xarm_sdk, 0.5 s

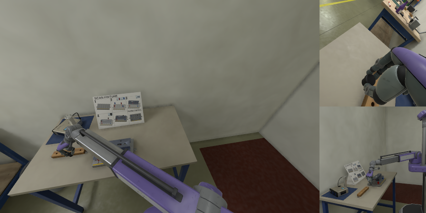R 588 618 105, 0 0 -100, 12 99 0, 17, tips 15 32 121, 24 64 123, 5 64 122, -8 28 66, -17 31 57. Base. Head -16 39. Camera 38 149 840, 74 -22 -63, -28 -96 0
arm.set_servo_cartesian([587.8, 618.3, 104.7, 179.9, 0.0, 173.2])
arm.set_gripper_position(155)
arm.move_thumb(15.3, 32.0, 121.1)
arm.move_index(23.8, 64.3, 123.1)
arm.move_middle(5.4, 63.6, 122.3)
arm.move_ring(-8.2, 28.5, 65.8)
arm.move_little(-16.9, 30.8, 56.9)
base.move(0.0, 0.0, 0.0)
head.move(-16.3, 39.3)

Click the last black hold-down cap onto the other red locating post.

arm.set_servo_cartesian([596.9, 528.1, 140.0, 180.0, 0.0, 173.3])
arm.set_gripper_position(19)
arm.move_thumb(19.3, 61.0, 107.0)
arm.move_index(21.0, 46.3, 117.9)
arm.move_middle(5.3, 48.7, 115.7)
arm.move_ring(-8.3, 28.5, 64.5)
arm.move_little(-16.6, 31.0, 57.2)
base.move(0.0, -0.1, 0.0)
